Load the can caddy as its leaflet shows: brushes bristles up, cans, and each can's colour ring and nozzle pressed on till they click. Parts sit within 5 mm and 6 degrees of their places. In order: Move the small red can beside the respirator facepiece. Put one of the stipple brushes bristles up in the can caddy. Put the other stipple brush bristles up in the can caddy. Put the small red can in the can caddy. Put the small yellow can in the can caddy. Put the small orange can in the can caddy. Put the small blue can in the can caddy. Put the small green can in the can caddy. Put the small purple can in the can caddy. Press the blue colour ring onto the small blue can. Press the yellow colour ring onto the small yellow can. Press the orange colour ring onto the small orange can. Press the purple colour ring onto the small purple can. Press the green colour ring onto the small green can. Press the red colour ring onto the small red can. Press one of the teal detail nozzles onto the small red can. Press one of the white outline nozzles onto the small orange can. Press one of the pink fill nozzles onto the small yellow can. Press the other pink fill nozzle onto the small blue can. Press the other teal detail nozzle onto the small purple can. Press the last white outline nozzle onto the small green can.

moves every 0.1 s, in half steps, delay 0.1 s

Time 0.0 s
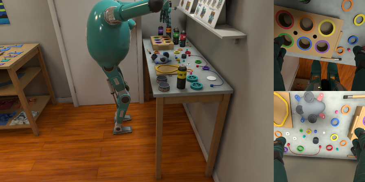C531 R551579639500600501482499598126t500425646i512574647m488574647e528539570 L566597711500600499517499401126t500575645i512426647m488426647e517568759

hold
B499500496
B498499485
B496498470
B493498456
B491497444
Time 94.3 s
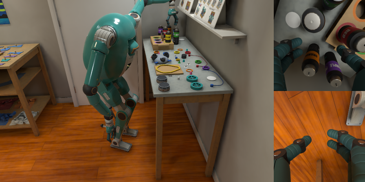C531 R440780539499600500531500595030t500476645i512523647m488523647e421652518 L585613761503600496414500450065t500542645i512460647m488459647e512553738

L511534538508494504500
L507516519
hold
L500500500500500500500
hold
hold
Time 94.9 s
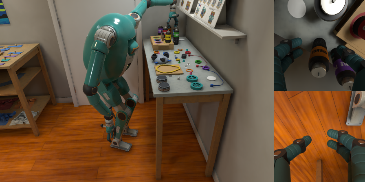C531 R440780538500600500531500595030t500476645i512523647m488523647e421652518 L587619768500600500415500447065t500542645i512460647m488459647e519556736

L489504517
L476508534
L474508536
L479504531t500496500i500504500m500504500
L481504526t500495500i500505500m500505500
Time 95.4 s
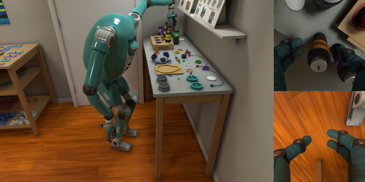C531 R440780538499600500531500595030t500476645i512523647m488523647e421652518 L583620774500600500415500447065t500542645i512460647m488459647e518556737

L484504522t500495500i500505500m500505500
L492504513t500495500i500505500m500505500
L498502505t500495500i500505500m500505500
Lt500496500i500505500m500505500
Lt500495500i500505500m500505500
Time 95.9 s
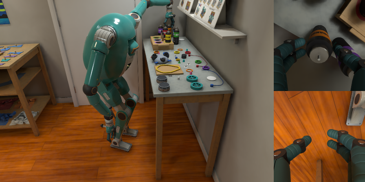C531 R440780538499600500531500595030t500476645i512523647m488523647e421652518 L580621779500600500415500447051t500535645i512466647m488466647e518557737

Li500506500m500505500
Lt500501500i500502500m500501500
Lt500489498i500509498m500509498
Lt500476493i500517495m500517495
Lt500468488i500524492m500524493
hold
L500496500t500469488i500525492m500525492
L500484500
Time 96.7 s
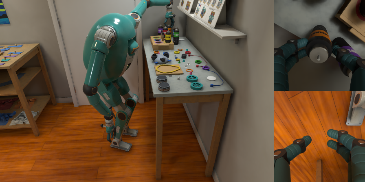C531 R440780538499600500531500595030t500476645i512523647m488523647e421652518 L580621779500600500415500447043t500531645i512471647m488470646e518557737

L499468498500502500500
L499450492502504499500
L499434485502504499500
L498422471500506500500
L498416458500508500500e480492503
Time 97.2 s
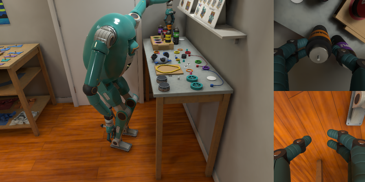C531 R440780538499600500531500595030t500476645i512523647m488523647e421652518 L580611777500600500414501449042t500531645i512471647m488470646e516555737

L499418448500508500500
L500424439499508498500
L499432430499508498500
L501440423499508498500
L498452416497508499500
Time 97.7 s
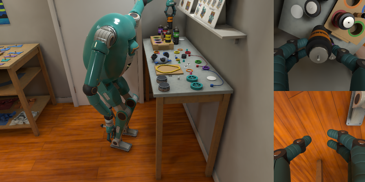C531 R440780538499600500531500595030t500476645i512523647m488523647e421652518 L580589762502600501410502456042t500531645i512471647m488470646e511552738

L496468410498510501500
L489490408498510501500
L483512408498510501500
L473536421498510501500e463502509
L467556435496508501500
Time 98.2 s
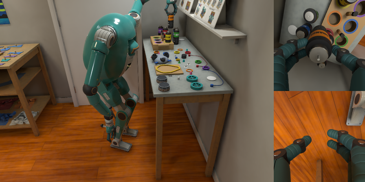C531 R440780538499600500531500595030t500476645i512523647m488523647e421652518 L578583737502600501407502464042t500531645i512471647m488470646e505550738

L464570451497508503500
L462576464499506504500
L469564477499504503500
L476544487498504501500
L488522496
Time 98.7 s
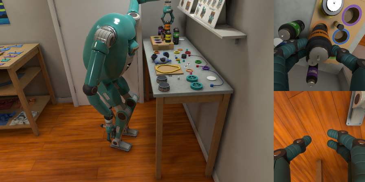C531 R440780539499600500531500595030t500476645i512523647m488523647e421652518 L568601725500600500405500470042t500531645i512471647m488470646e494550740

L497506499500500500500
hold
hold
L503504503
L506510504499500498500
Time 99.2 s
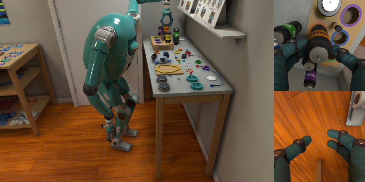C531 R440780538499600500531500595030t500476645i512523647m488523647e421652518 L567604724500600500404500471042t500531645i512471647m488470646e493550740

L503512503
L500512500499500498500
L500508500
hold
hold
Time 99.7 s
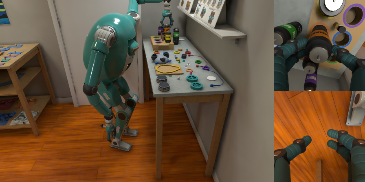C531 R440780538499600500531500595030t500476645i512523647m488523647e421652518 L567607725501600500404501471042t500531645i512471647m488470646e493550740

hold
L500520500
L500542500
L500544500e501508502
L499536498
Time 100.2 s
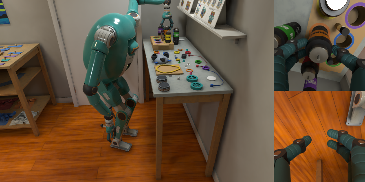C531 R440780539499600500531500595030t500476645i512523647m488523647e421652518 L567613725501600499404501471042t500531645i512471647m488470646e493550740

L499526498
L500514500t500476492i500519494m500519495
L500506500t500492498i500507499m500507499
Lt500501500i500499500m500499500
Lt500502500i500498500m500498500
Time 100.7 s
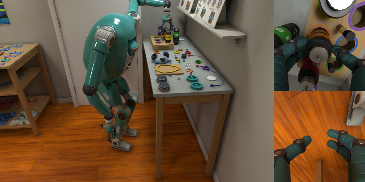C531 R440780538499600500531500595030t500476645i512523647m488523647e421652518 L567618725502600499404501471044t500532645i512470647m488470647e493551740

Lt500503500i500497500m500497500
Lt500504500i500496500m500496500
Lt500507500i500492500m500494500
Lt500505501i500494500
hold
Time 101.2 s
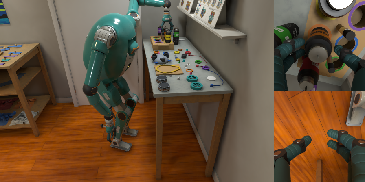C531 R440780538499600500531500595030t500476645i512523647m488523647e421652518 L567618725501600500404501471057t500538645i512463647m488464647e493551740

hold
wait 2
L500482500
L500464500
L500454500
L501450502t500502500i500498500m500497500
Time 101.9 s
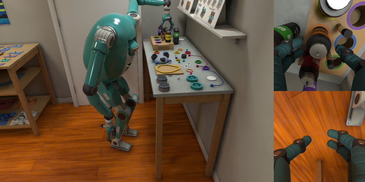C531 R440780538499600500531500595030t500476645i512523647m488523647e421652518 L567615725502600500404501471061t500540646i512461647m488462646e493551740

L503454503497496499500
L508460510497490497500i500498500
L519476531494482496500
L534494554492476494500e514508504
L543506570491474493500e522510503
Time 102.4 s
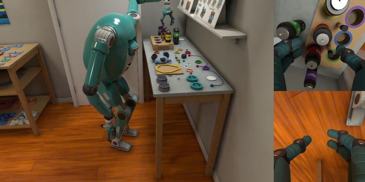C531 R440780538500600500531500595030t500476645i512523647m488523647e421652518 L570603728504600497407503463064t500541646i512460647m488459646e493550740

L548510579493472492500e528508501
L547518581494470494500
L545524580492470494500
L538542574492472496500
L527554560494474500500
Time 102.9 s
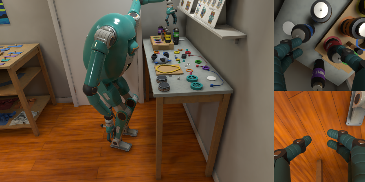C531 R440780538499600500531500595030t500476645i512523647m488523647e421652518 L582607749511599490421503439065t500541646i512459647m488459646e502553740

L512552540496480501500
L502542523498486501500
L497524510
hold
L500500500
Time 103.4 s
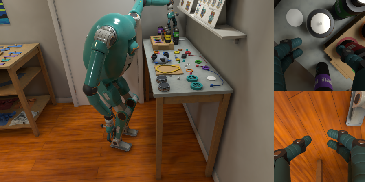C531 R440780538499600500531500595030t500476645i512523647m488523647e421652518 L586619759512599488432500427065t500541646i512459647m488459646e509555739

hold
L503500497
L514504487
L526508476
L529508473
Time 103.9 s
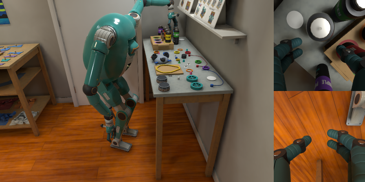C531 R440780538499600500531500595030t500476645i512523647m488523647e421652518 L588620757513599488431500427065t500541646i512459647m488459646e509555739

L524506477t500496500i500504500m500504500
L521504480t500495500i500505500m500505500
L518504483t500495500i500505500m500505500
L511502490t500495500i500505500m500505500
Lt500495500i500505500m500505500
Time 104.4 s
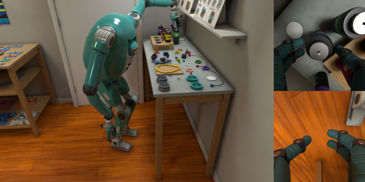C531 R440780538499600500531500595030t500476645i512523647m488523647e421652518 L594621751512599488431500427055t500537646i512464647m488464647e514556738

Lt500495500i500505500m500505500
Lt500494500i500505500m500505500
Lt500499500i500505500m500505500
Lt500494498i500504499
Lt500482494i500513496m500512497
L500502500t500470489i500521494m500520494
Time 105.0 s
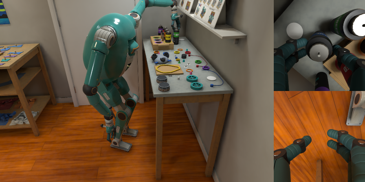C531 R440780538499600500531500595030t500476645i512523647m488523647e421652518 L594621751512599488431500427045t500532646i512470647m488469647e515556738

Lt500468487i500524492m500524492
Li500525493m500524493
L500498500t500469488
L496484501499500498500
L490468501501500496500i500525492
L471452502505500490500
L454438501506498485500e418486514
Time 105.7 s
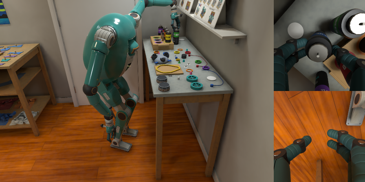C531 R440780539499600500531500595030t500476645i512523647m488523647e421652518 L593618751514598489431501427043t500530645i512470646m488470646e512555738

L446424497504496486500e417488510
L452414489503492490500e433488502
L466408476503488497500e459488497
L481406462502484499500
L498412450499482503500
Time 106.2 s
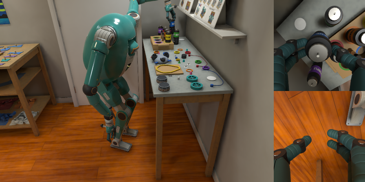C531 R440780539500600500531500595030t500476645i512523647m488523647e421652518 L581597749525597495437512424043t500530645i512470646m488470646e494551740

L508418438498480505500
L512430424496480506500
L510444414496478508500
L501460406494478508500
L492472403494478506500e533506497
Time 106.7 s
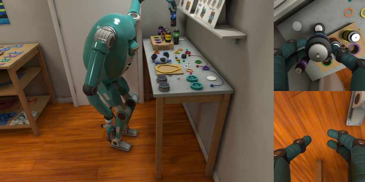C531 R440780538499600500531500595030t500476645i512523647m488523647e421652518 L582576730521598498452508413042t500530645i512470646m488470646e501548738

L479484402493480505500e521506499
L469492403493480505500e510502499
L461496406495480504500e508500499
L463498411494482502500e512502498
L472496425494484502500
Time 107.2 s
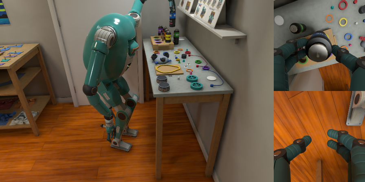C531 R440780538499600500531500595030t500476645i512523647m488523647e421652518 L575572704518598497470503405042t500530645i512470646m488470646e506549737

L484494446496488501500
L492494471
hold
Lm500525492
hold
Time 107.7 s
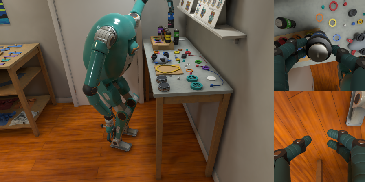C531 R440780538499600500531500595030t500476645i512523647m488523647e421652518 L571571691518598497479500402042t500530645i512470646m488470646e510549736

B500499501
B497499509
B491498525
B486496541
B482494554
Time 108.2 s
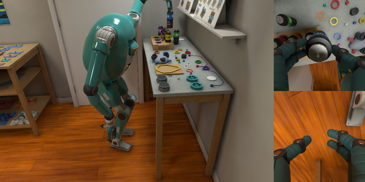C531 R441780538499600500528500596030t500476645i512523647m488523647e423652517 L567571695517598497482500402042t500530645i512470646m488470646e504549738

B479493562
B478492564
B479493561
B482494554
B486496542
